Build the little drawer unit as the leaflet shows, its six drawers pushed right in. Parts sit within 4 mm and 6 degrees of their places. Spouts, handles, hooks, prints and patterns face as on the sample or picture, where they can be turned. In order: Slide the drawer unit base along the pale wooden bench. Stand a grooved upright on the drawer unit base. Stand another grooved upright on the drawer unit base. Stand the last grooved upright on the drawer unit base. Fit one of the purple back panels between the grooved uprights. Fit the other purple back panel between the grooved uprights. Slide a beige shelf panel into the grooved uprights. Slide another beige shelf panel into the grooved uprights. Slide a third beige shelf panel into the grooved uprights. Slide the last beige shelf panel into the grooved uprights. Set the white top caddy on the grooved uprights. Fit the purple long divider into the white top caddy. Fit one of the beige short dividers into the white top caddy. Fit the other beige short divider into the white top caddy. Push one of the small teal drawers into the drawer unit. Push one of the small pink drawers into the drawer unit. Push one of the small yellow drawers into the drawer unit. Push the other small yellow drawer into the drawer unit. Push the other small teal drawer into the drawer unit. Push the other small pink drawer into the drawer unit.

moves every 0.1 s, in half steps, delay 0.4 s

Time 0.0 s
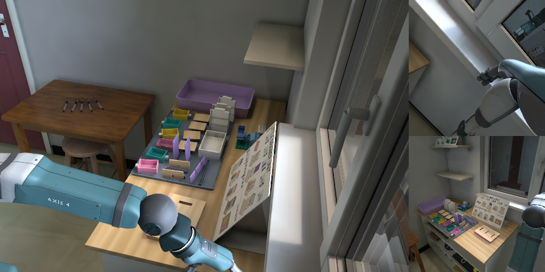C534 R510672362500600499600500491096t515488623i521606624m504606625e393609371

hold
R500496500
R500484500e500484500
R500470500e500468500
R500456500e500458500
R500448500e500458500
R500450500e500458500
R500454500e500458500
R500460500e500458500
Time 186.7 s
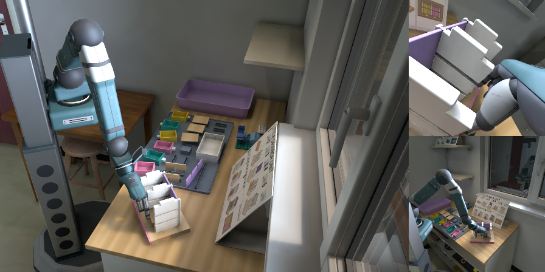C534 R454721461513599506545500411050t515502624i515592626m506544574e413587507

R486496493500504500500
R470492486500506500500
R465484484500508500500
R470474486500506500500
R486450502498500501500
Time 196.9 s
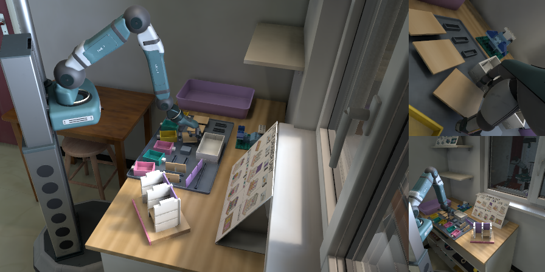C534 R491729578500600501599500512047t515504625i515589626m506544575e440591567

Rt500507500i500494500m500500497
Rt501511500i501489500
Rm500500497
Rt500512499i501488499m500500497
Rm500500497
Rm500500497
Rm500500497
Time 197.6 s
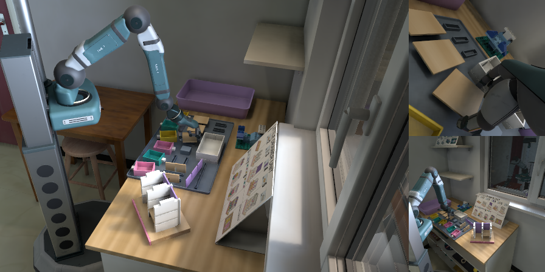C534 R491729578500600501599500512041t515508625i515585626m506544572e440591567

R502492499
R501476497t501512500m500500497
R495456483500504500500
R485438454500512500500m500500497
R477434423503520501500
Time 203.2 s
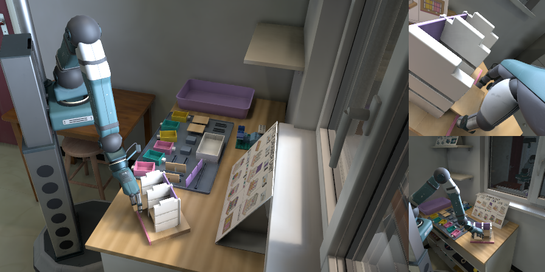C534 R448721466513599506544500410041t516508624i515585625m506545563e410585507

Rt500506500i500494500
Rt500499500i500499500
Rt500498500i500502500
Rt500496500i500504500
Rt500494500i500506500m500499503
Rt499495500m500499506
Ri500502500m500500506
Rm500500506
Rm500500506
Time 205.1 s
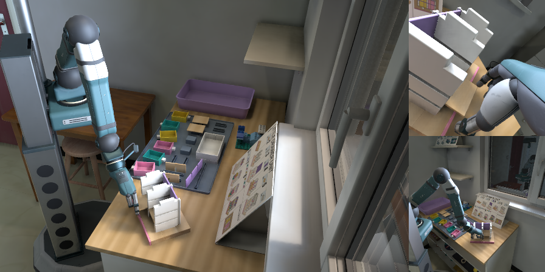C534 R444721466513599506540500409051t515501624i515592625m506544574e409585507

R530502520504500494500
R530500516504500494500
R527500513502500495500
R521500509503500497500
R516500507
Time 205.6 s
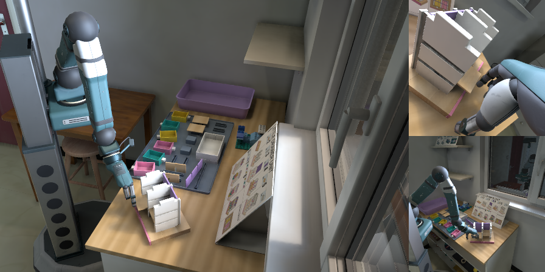C534 R441721475511599505546499411051t515501624i515592625m506544574e409583509

R510500504500498500500
hold
R501500502
hold
hold
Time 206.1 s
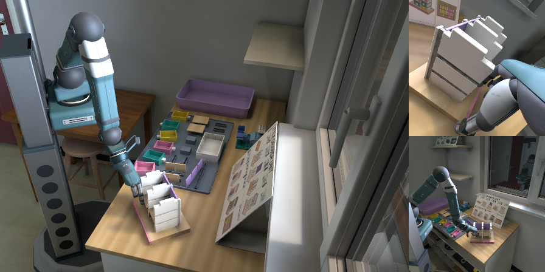C534 R447721478515599507546500411051t515501624i515592625m506544574e412583511

R486496493500504500500
R472492485500510500500
R465482484500510500500
R471470488500508500500
R490446502498500501500
R512420519499492503500
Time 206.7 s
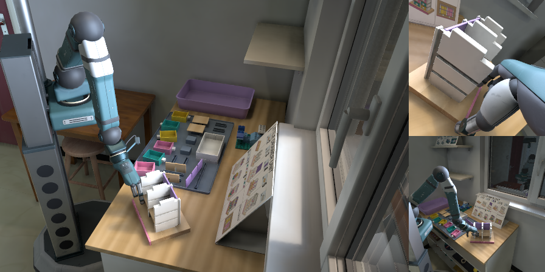C534 R446721477515599507545500411051t515501624i515592625m506544574e412583511

R530398535497482503500
R539392547497476503500
R545420557497474503500
R552456563497470503500
R551484561495470504500
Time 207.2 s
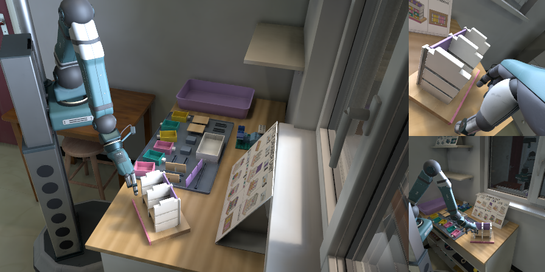C534 R443707478514599506545499411051t515501624i515592625m506544574e404574518

R549500562495472504500
R557512580495464504500
R568520602493454505500
R574528616491448504500
R575534623490448502500
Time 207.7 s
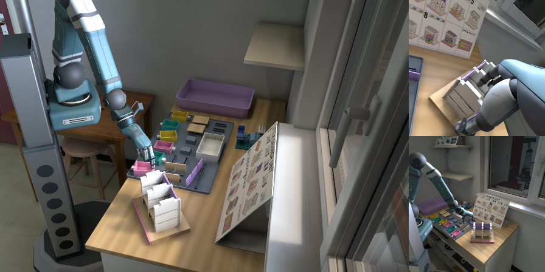C534 R455692492509599505566497425051t515501624i515592625m506544574e396564537

R571536624490448502500
R564534618490452502500
R550528600492460501500
R536522581494470500500
R531520576496472500500
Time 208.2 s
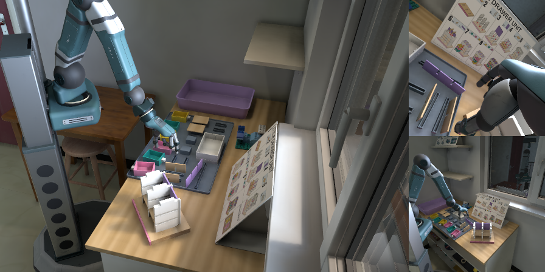C534 R471699519504600499591496460051t515501624i515592625m506544574e406566542

R533524586493468499500
R537530606491462499500
R540534624489456500500
R538536634488452498500
R533538638488452496500
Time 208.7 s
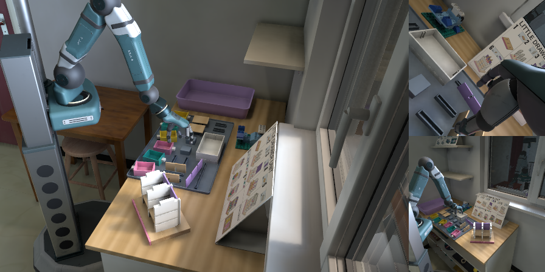C534 R483705541504600492600496492051t515501624i515592625m506544574e418571549

R528538640490452496500
R523538640490454496500
R518536633490458496500
R514532622491462495500
R507522590494472496500
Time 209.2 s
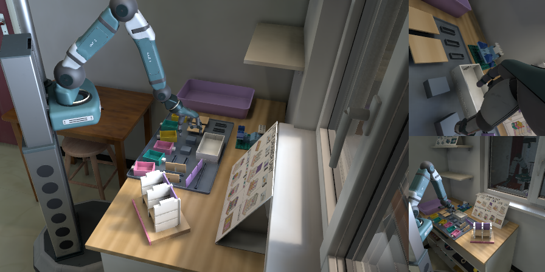C534 R492714573510598484594496534051t515501624i515592625m506544574e430580562

R503514559497482497500
R501506530
R500502511
hold
hold
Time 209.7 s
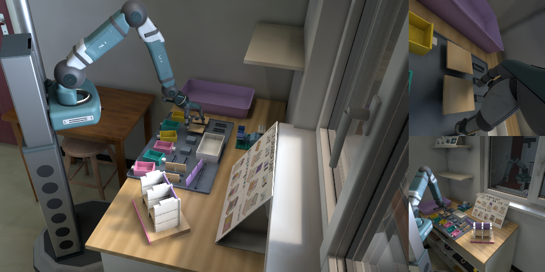C534 R497722601519596480578498563051t515501624i515592625m506544574e436589579

Rt499496500i506504500
hold
hold
hold
hold
hold
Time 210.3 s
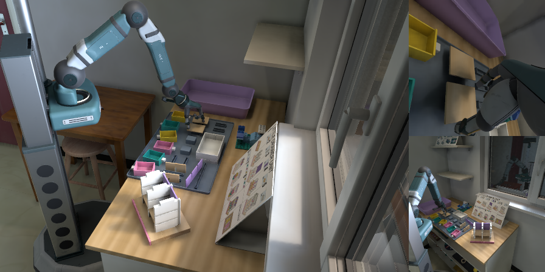C534 R497723604520596481577497564053t515500624i516593625m506544574e436590581

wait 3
R504508498
R506518500498500501500
R506520500
R502518499501502502500
R501510497509514507500
R502504495519528514500
R503500492524538516500
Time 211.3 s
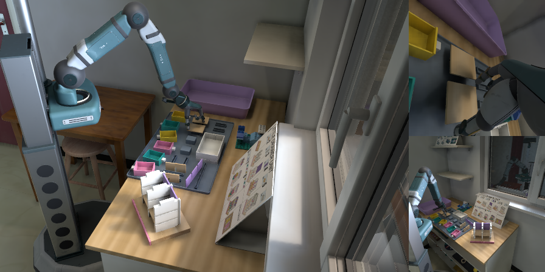C534 R498725603519596480577498564057t514497624i521596625m506544574e437592581

R503498492527544517500
R502500490528544515500
R501500491529546512500
R499502492530546509500
R499502492531546507500
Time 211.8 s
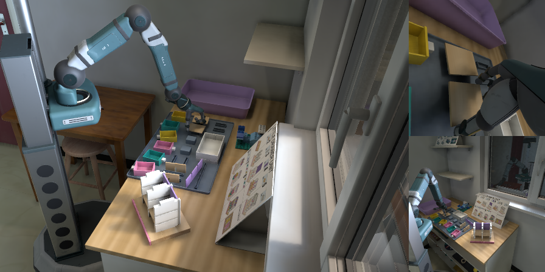C534 R498727603508599489587498549057t514497624i521596625m506544574e439593580

R499502492532544504500
R499502492533544501500
R495502493534542499500
R495504493537542495500
R495504493538540493500
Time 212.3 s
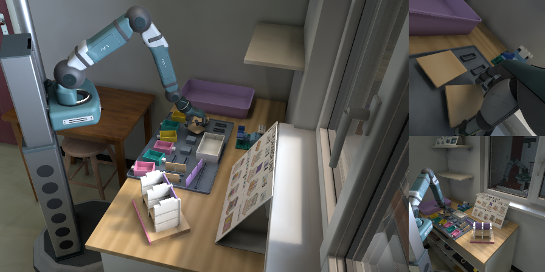C534 R498727602498599516600500509057t514497624i521596625m506544574e440594578

R495506493537536491500
R496504495531528491500
R497504497523518493500
R497502499513510495500
hold
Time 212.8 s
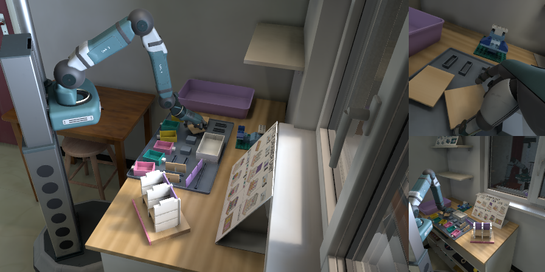C534 R497728601512588546596502471057t514497624i521596625m506544574e442597577

hold
hold
R503490501491492504500t501505500i494494500
R505482502479484507500
R504480500466472506500t501505500
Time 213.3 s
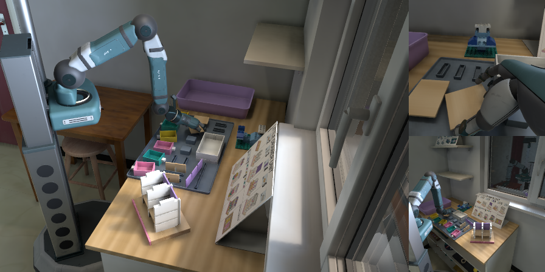C534 R497728601524578558590504457057t514497624i521596625m506544574e445601577

R506480500457460505500t500504500i499494500
R507484497451454503500t500501500i500499500
R508490494452450500500i500501500
R508494494452448500500
R507494495455448501500
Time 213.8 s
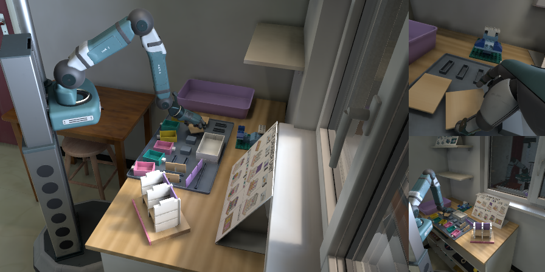C534 R497725601514588546596500471049t515503624i515590625m506544574e442596577

R505496496465458499500
R503498497476470499500
R501500497487484501500
hold
hold
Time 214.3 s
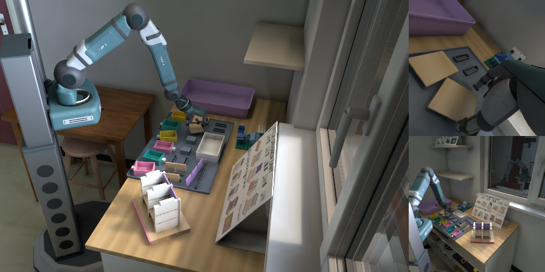C534 R499723598500600508598498517048t515503624i515590625m506544574e438591576

R499508503502502499500
R495518504504504498500
R497524503
R498524501
R500516500
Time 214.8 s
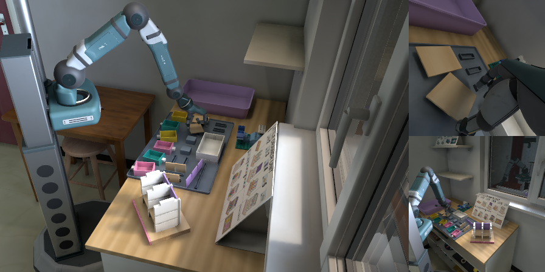C534 R499723597500600500596500527048t515503624i515590625m506544574e438590576

hold
hold
hold
Rt500505500i500494500
hold
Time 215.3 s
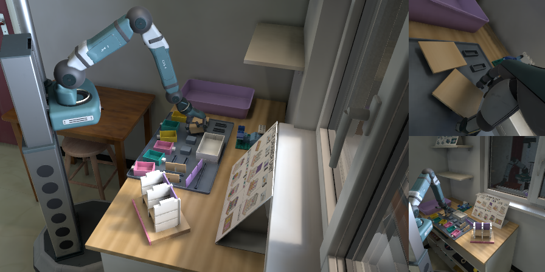C534 R498729598500600502597499526048t515503624i515590625m506544574e440594577

Rt500505500i500495500
Rt500501500i500498500
Rt500506500i500494500m500500499
Rt501510500i501489500m500500497
Rt500512500i501488500
Rt500513499i501487499m500500497
Rm500500497
Rm500500497
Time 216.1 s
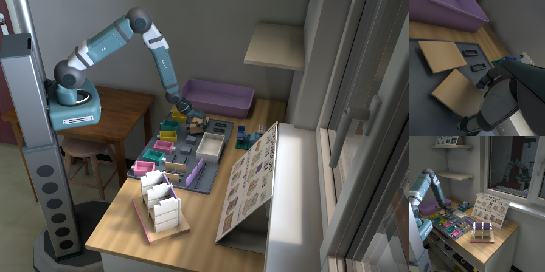C534 R498728598500600502597499526043t515507624i515585625m506544574e440594577

Rt501513500m500500497
R499492498
R498476496m500500497
R491462478501504502500
R479456444501512502500m500500497
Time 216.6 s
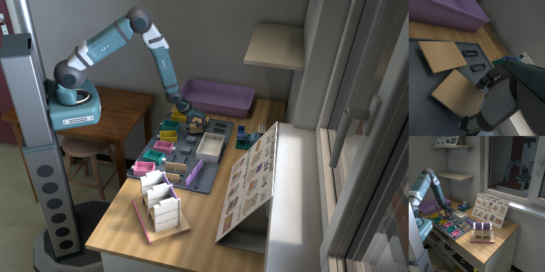C534 R498728598500600502597499526041t515507624i515584625m506544568e440594577

R468456412500520500500
R461458391500524500500
R457462381500528500500m500501499
R457464375500530500500
R457464375500532500500
